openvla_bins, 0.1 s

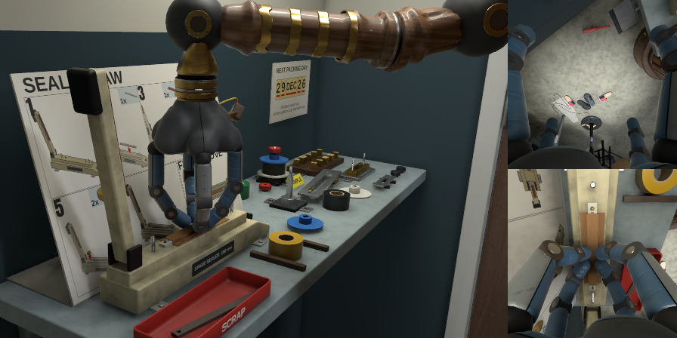R -86 73 804, -3 96 29, 25 29 -92, 14, tips 0 -16 177, 17 2 177, 2 17 177, -17 -2 177. L -308 -41 398, -4 96 26, 30 -24 92, 195, tips 0 110 179, 110 0 179, 0 -110 179, -110 0 179. Base. Camera 365, 5 -96 -26

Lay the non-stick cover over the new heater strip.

128 128 128 128 128 128 29 128 125 129 132 128 130 128 132 130 124 128 130 128 128 128 128 128 128 255 128 128 128 128 128 128 128 128 128 128 128 128 128 128 128
